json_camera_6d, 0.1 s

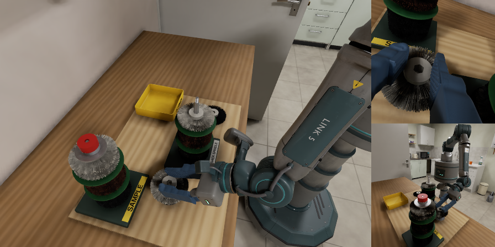R -38 130 547, -83 8 55, 34 -71 62, 33. Camera 1443, 1 -67 -74
{"arm": {"position": [-0.038, 0.130, 0.547], "rotation": [-0.438, -0.701, -0.562, 0.336, -0.708, 0.621], "gripper": 0.033}}

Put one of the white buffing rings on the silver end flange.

{"arm": {"position": [-0.039, 0.149, 0.565], "rotation": [-0.440, -0.701, -0.561, 0.330, -0.708, 0.625], "gripper": 0.027}}
